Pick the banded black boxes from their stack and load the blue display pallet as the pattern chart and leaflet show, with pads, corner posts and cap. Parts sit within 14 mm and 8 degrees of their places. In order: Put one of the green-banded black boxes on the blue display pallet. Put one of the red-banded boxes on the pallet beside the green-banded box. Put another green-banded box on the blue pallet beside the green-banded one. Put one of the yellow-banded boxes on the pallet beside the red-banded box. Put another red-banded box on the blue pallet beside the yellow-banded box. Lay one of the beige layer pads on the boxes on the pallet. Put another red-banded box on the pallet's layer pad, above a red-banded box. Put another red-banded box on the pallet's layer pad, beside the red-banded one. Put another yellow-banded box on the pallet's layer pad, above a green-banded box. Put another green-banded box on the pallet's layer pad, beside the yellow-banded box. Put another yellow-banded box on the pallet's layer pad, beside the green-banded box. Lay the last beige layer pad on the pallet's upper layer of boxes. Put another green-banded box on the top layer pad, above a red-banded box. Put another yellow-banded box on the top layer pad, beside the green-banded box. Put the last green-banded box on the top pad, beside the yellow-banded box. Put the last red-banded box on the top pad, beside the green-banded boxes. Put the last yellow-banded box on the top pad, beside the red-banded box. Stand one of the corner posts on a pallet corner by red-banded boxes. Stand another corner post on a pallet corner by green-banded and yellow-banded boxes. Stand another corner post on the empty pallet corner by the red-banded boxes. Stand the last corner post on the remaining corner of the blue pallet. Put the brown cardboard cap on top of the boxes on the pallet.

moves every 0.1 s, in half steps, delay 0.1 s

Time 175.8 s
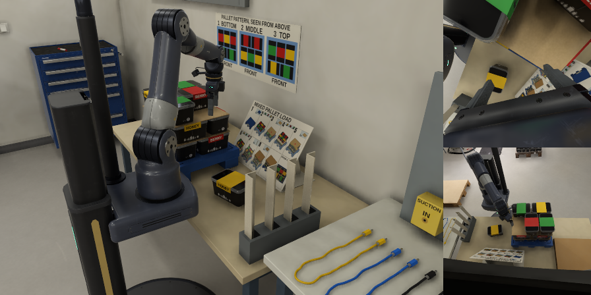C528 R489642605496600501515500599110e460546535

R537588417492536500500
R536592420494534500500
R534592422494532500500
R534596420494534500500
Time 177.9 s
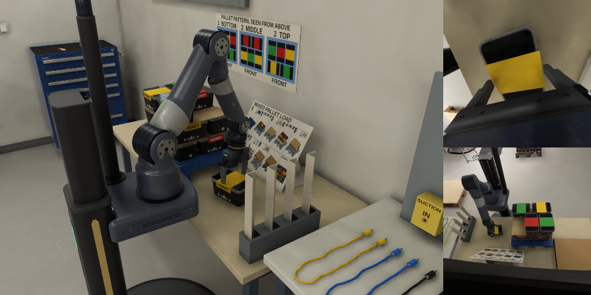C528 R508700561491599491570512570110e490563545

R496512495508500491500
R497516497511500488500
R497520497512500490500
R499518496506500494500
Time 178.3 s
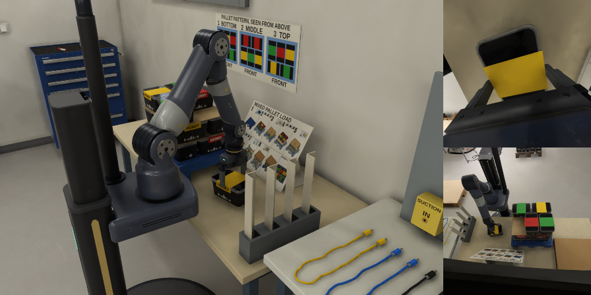C528 R508703561498600498571503571110e490563545

R499510498
R499504498500500500482
hold
R499500498
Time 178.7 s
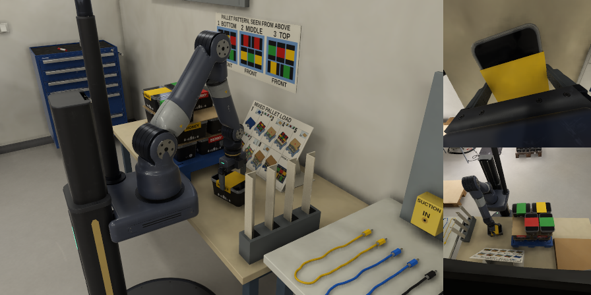C528 R508705561500600500571500571109e491564546

hold
R500486500
R500462500
R500430508500494500500
R502400518500486500500
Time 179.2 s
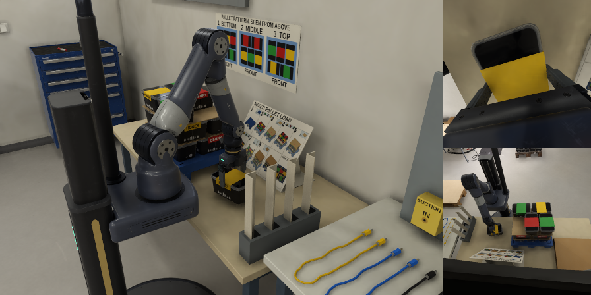C528 R508700561499600500571501571109e490562544

R502386533501478497500
R502382547501470497500
R501378556500464500500
R500380559500464500500
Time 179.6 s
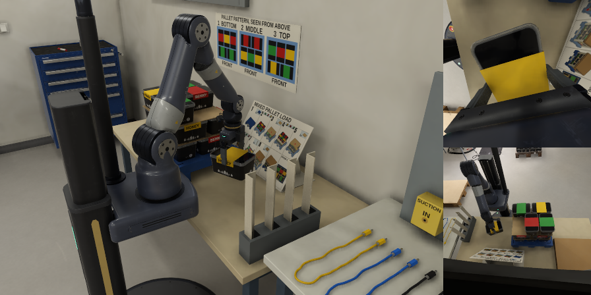C528 R508676569500600499556500583109e476550534

R497382558502464499500
R495380558502464499500
R493384557502464499500
R489386560502464499500
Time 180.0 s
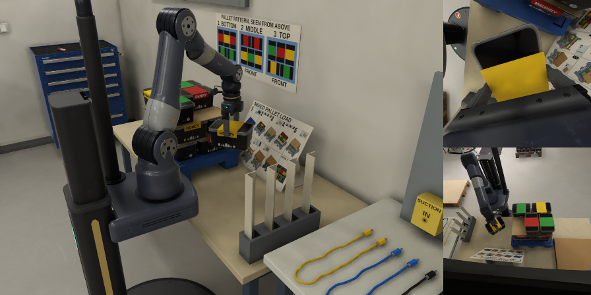C528 R507651582500600499531501595109e465545528

R482400569500460500500
R472420584500450500500
R461446598502442499500
R451470605502438499500
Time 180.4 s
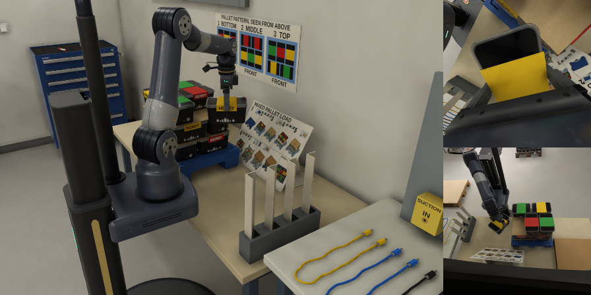C528 R503634596500600499502501600109e462544529

R446484603502440499500
R445490593500446500500
R453492571500456500500
R465492549503470501500
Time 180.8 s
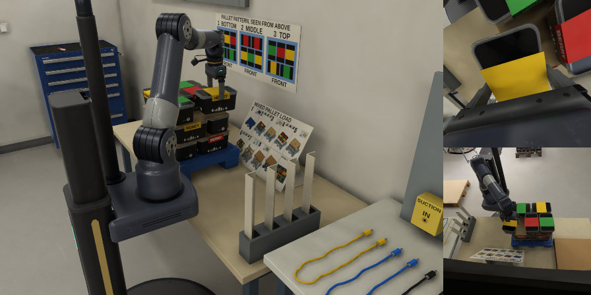C528 R492630619501600499459501591109e461550543

R479492527503482501500
R491494511
hold
hold
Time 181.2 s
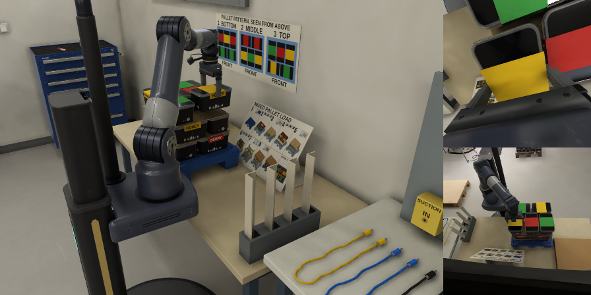C528 R487630627500600500445500583109e460552548

R496508495
R491520497
R489526497
R489526497
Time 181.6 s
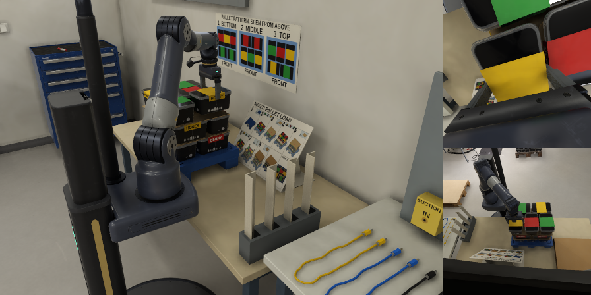C528 R485633627500600500445500583109e460553548

R491522497
R493514498
R495504497
R497498497
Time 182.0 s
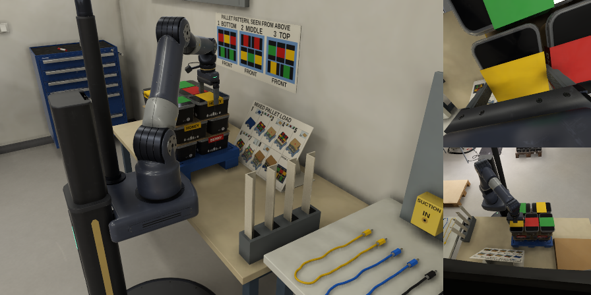C528 R484639627500600500445500584109e460553549

hold
hold
R499500498499500498510
hold
R499494498503500501500
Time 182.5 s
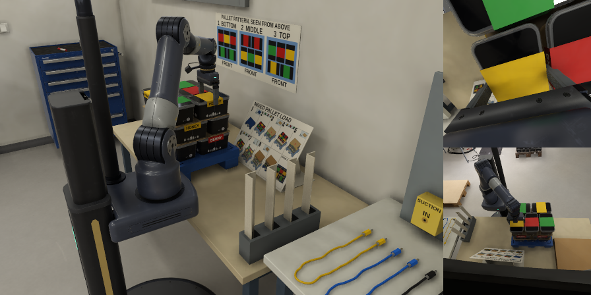C528 R484639626500600500445500584110e460553549

R499484498508500504500
R501474496513500507500
R501474496516500510500
R500482500513500508500
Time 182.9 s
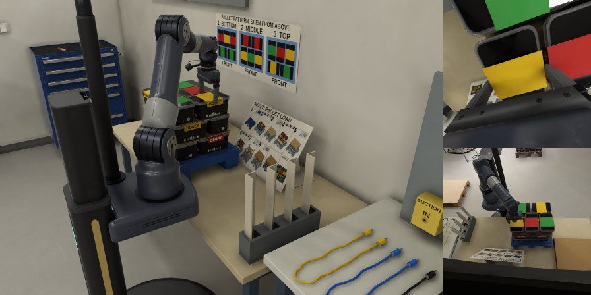C528 R484635626496600506445493583110e460552547

R495492504
R495494506
R498490501
R501476496
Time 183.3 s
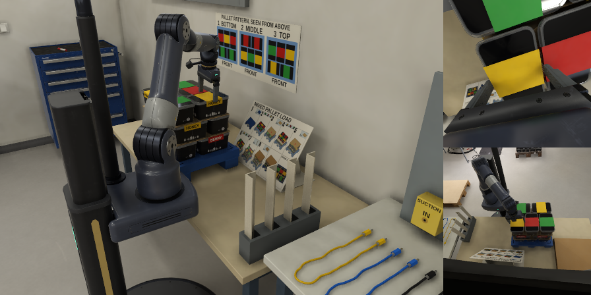C528 R483634627494599510445488583110e460551545

R501454491
R507452469500500500460
R516466430497500499460
R524484396497500499460
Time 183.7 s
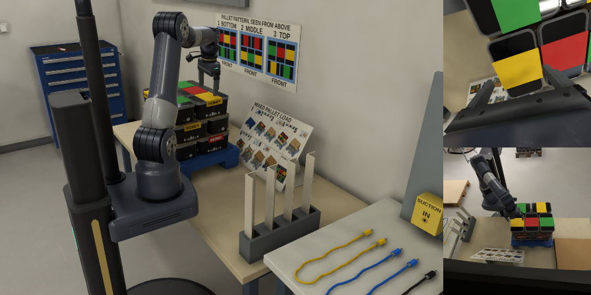C528 R484625623494599510445488583103e459549541

R528502382497500499460
R531510373497502499460
R530512373497502499460
R530512373496500499460
